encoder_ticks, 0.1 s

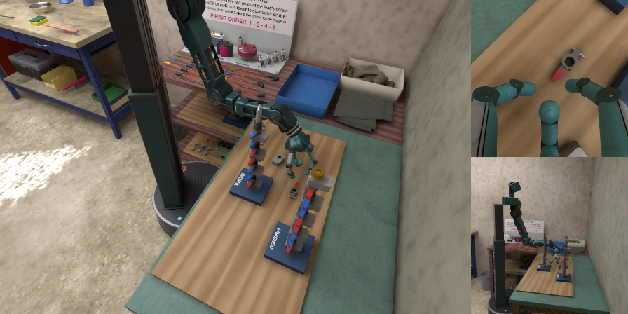R joints 38 17 83 -5 -43 152, 470 -380 50, 4 -51 -86, -94 27 -20, 41, tips 0 -30 147, 30 17 153, 19 -11 99. Torso joints 703. Base. Camera 159 -1014 842, 7 68 -73, 100 -9 2
2477,2244,2995,1992,1561,3780,41,0,-30,147,30,17,153,19,-11,99,703,0,0,2048

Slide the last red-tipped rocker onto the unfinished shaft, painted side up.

2482,2259,2916,1992,1627,3780,41,0,-31,147,30,17,152,19,-10,99,703,0,0,2048
